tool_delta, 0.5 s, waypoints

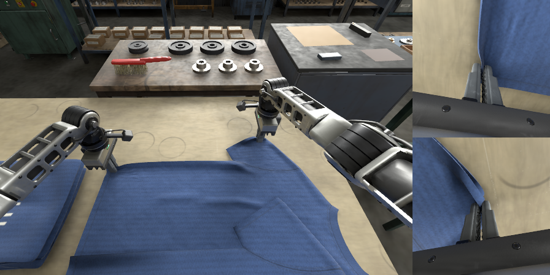R 193 532 466, 0 100 0, 1 0 100, 5. L -298 532 341, 1 100 0, 0 0 -100, 5. Base. Head 0 49. Camera 1346, 0 75 66, 100 0 0

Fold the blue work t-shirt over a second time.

R499500502500500500495 L500499503500500500495 B500500500
